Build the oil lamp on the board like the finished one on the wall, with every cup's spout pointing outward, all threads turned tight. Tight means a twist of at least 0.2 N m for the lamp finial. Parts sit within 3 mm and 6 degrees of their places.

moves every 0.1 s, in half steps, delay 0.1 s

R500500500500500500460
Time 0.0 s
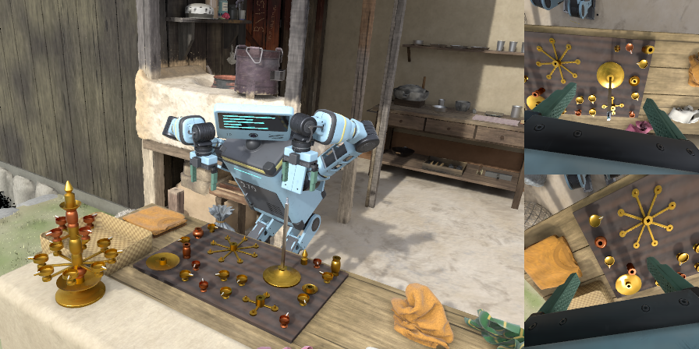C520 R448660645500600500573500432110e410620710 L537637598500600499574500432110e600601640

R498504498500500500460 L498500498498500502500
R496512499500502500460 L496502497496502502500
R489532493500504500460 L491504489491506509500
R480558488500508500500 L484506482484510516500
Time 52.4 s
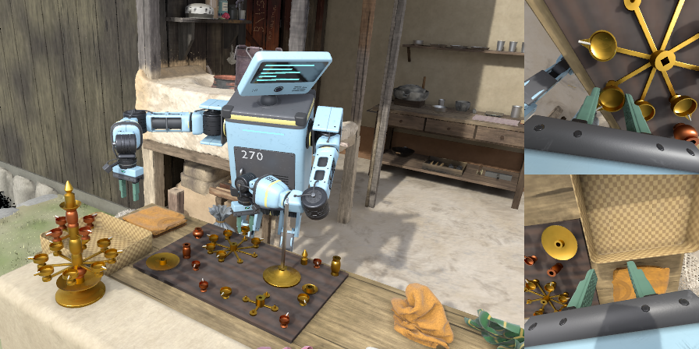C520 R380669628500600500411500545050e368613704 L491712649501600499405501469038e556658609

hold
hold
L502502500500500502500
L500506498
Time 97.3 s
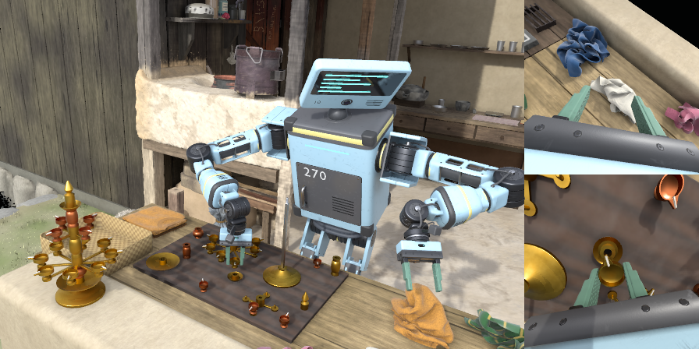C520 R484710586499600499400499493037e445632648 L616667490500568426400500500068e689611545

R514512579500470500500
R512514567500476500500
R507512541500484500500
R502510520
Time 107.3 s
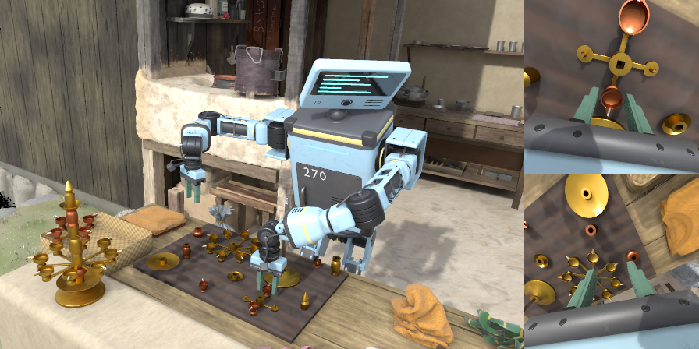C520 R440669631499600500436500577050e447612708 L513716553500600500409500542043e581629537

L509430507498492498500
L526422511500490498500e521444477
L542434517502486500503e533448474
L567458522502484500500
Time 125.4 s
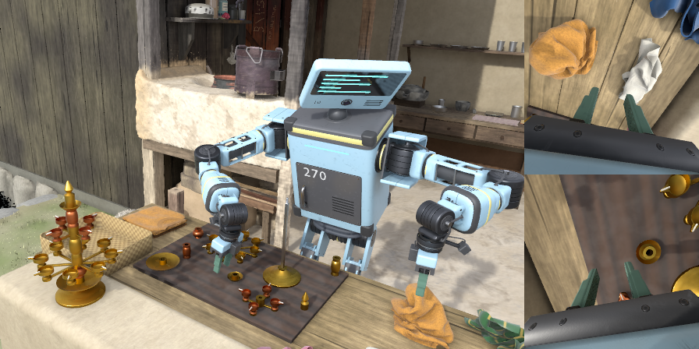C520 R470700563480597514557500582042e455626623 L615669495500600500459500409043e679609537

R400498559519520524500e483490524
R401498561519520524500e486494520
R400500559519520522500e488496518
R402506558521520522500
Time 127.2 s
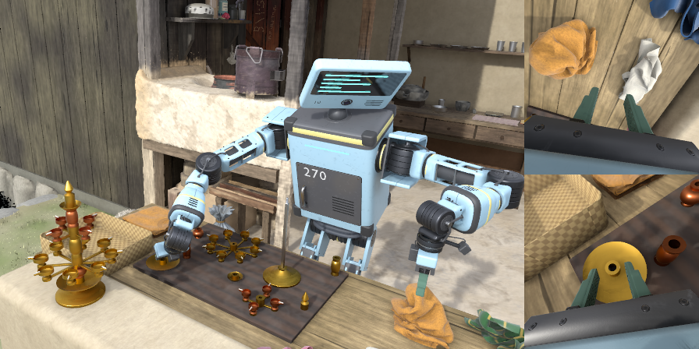C520 R417712597461568562585500553042e456635627 L615669495500600500459500409043e679609537

R493514509
R488526518
R485534522e502512504
R488528518
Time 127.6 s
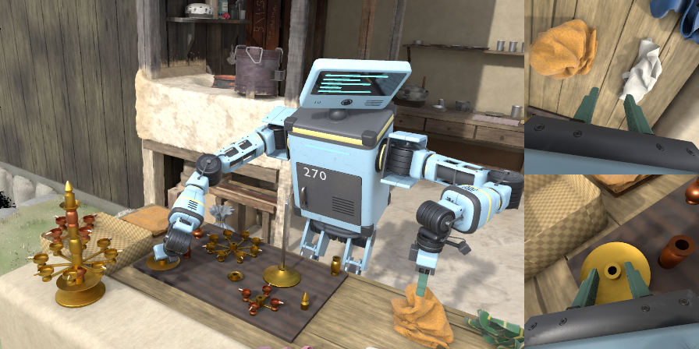C520 R415716599461568562585500553042e456637627 L615669495500600500459500409043e679609537

R495514509
hold
hold
R498500500500500500460
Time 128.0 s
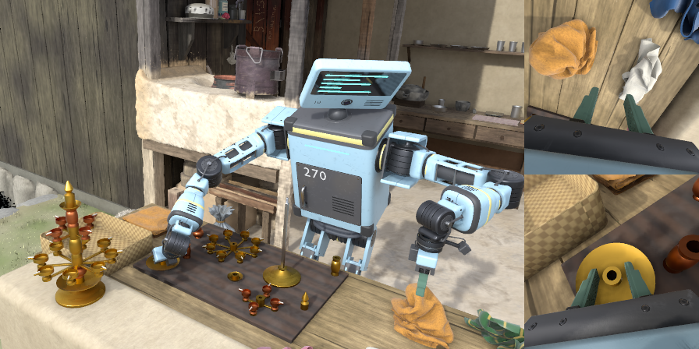C520 R414719601461568562585500553042e456638628 L615669495500600500459500409043e679609537

R498500500500500500460
R500500500500498500461
hold
R500498500
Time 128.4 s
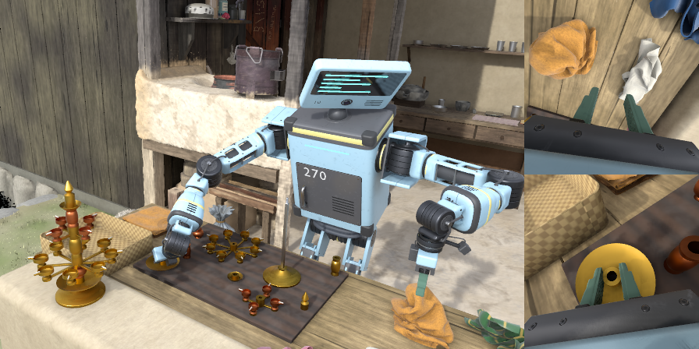C520 R414719601460568562584500554025e456638628 L615669495500600500459500409043e679609537

R500490498500502500500
R500478496500504500500
R501454492500508500500
R507430489500514500500
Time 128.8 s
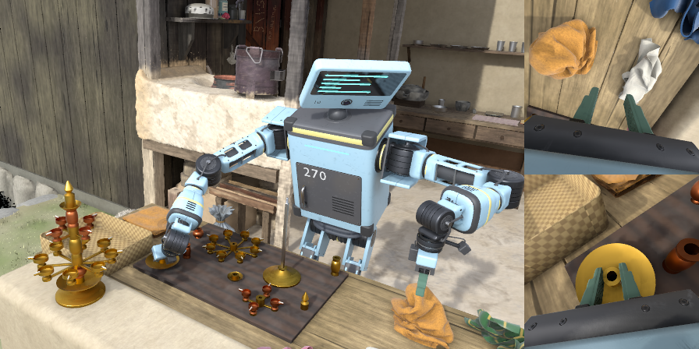C520 R414715601462568563585500552025e456637628 L615669495500600500459500409043e679609537

R529422490500520500500
R556426497502522500500
R575432505502524502500e481454510
R590436511500526500500e483442506
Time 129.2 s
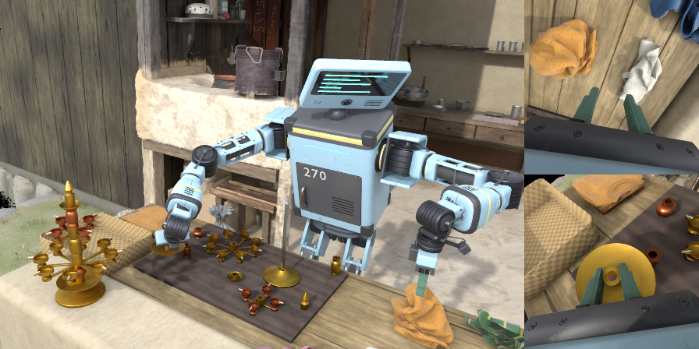C520 R422699599471568567592501539025e452629630 L615669495500600500459500409043e679609537

R596440514500526500500e488436501
R596438512502526500500e494438499
R596440514502528500500e498442498
R596438512502528500500e500440500
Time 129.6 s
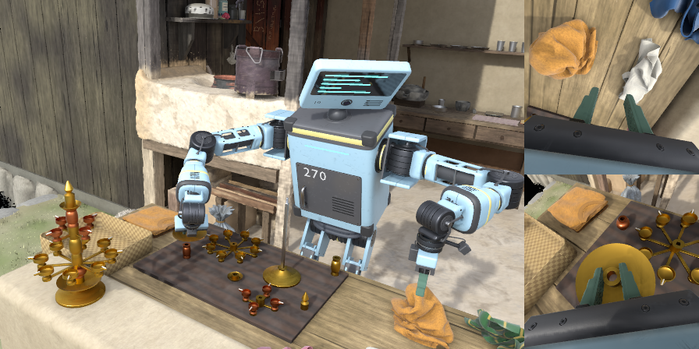C520 R443686602484568572598501521025e449616631 L615669495500600500459501409043e679609537

R598438512500526498500e502444500
R598442512500526498500e500458504
R596438510500528500500e500466504
R598440512502528500500e500472504
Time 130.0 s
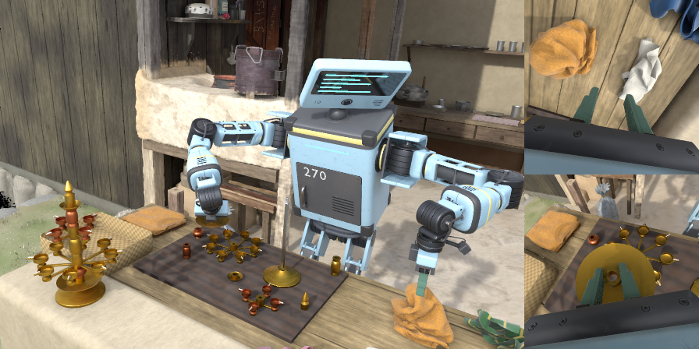C520 R464673604498569573600501501025e449604631 L615669495500600500459500409043e679609537

R598440510502526498500e501472506
R596438508500526498500e502470504
R589434505500526500500e504466503
R576426499502526500500e506462503
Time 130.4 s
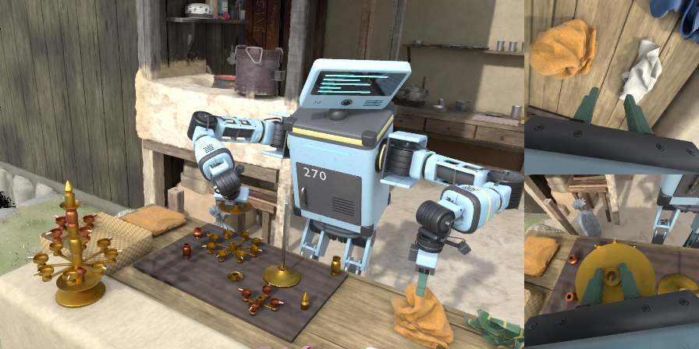C520 R485660606513569572598501482025e449598633 L615669495500600500459500409043e679609537

R559412489502526498500
R544404480500528498500
R535402474500528500500
R537412471500526500500e516458498
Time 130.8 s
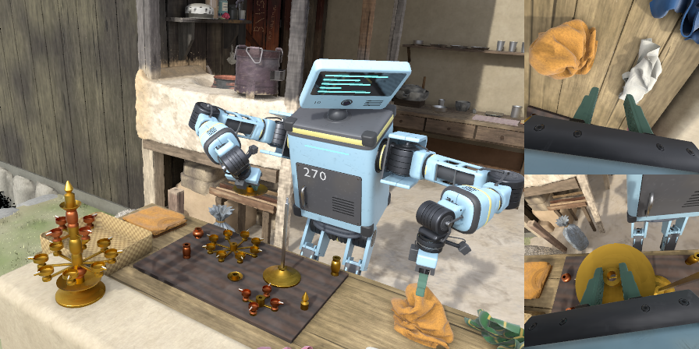C520 R497640603527569568593500463025e451589634 L615669495500600500459500409043e679609537

R552442467502524500500e518476484
R570476463502526500500
R586508459500526498500
R594524458498524498500
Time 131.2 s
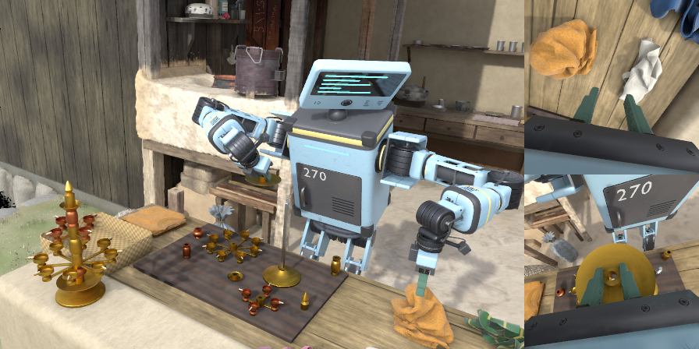C520 R510630595540568562584501445025e454583631 L615669495500600500459500409043e679609537

R588534461500522500500
R574534467500520500500e517532462
R548528480500512498500e505536477
R521518491500506498500e499528490
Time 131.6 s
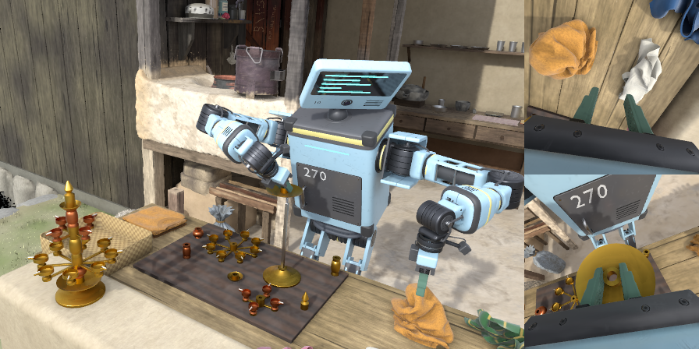C520 R527637587549568555574501433025e459588621 L615669495500600500459500409043e679609537

R506508497
hold
hold
hold
R500500500
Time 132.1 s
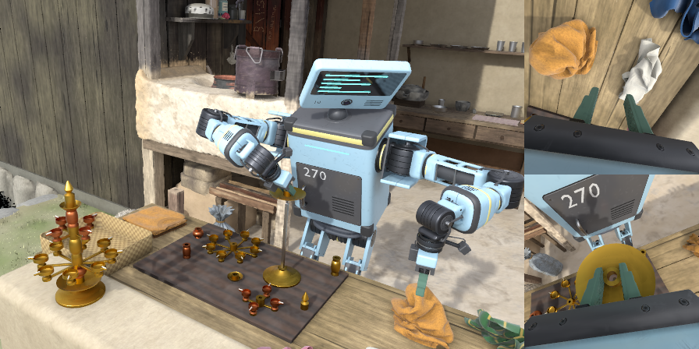C520 R529638586550568554573500432025e459591620 L615669495500600500459500409043e679609537

R500500500498500500500
R502502502
R502506502
R500510500
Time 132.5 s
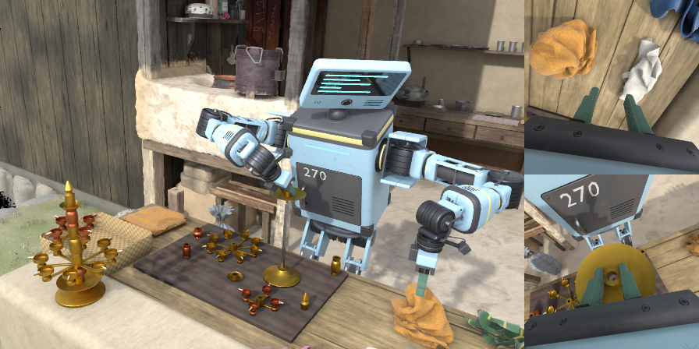C520 R529639586550569553573500432025e459591620 L615669495500600500459500409043e679609537

R500510498
R500508500
R500508500
R500510500
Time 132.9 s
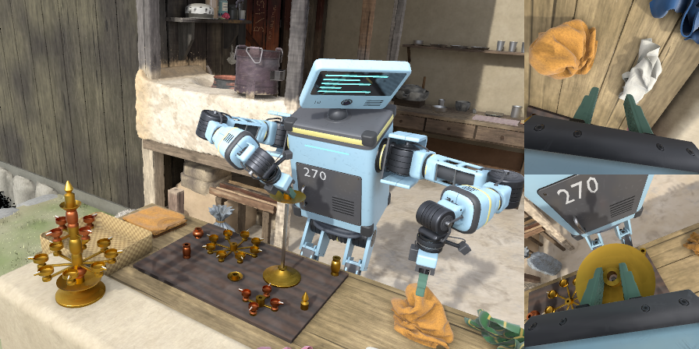C520 R529641586550568553573500432025e459592620 L615669495500600500459500409043e679609537

R500510500
R500510500
R500510500
R500510500
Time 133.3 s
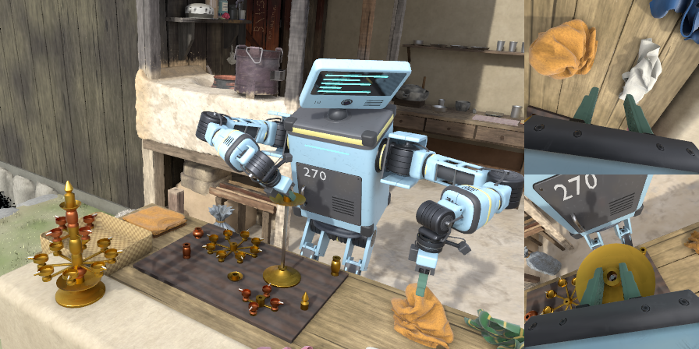C520 R529644586550568553573500432025e459594619 L615669495500600500459500409043e679609537

R500510500
R500510500
R498510500
R498508500
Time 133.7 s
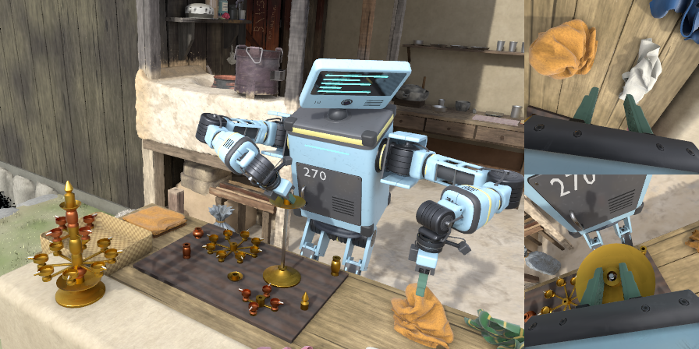C520 R529646586550568553573500432025e459595619 L615669495500600500459500409043e679609537

hold
hold
hold
R500512500
R500528500
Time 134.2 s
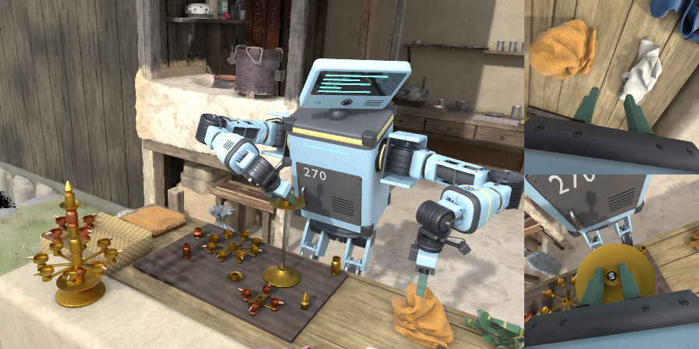C520 R529647586550568553573500432025e459596619 L615669495500600500459500409043e679609537

R500556500e503520492
R500580498
R500594500
R500596500
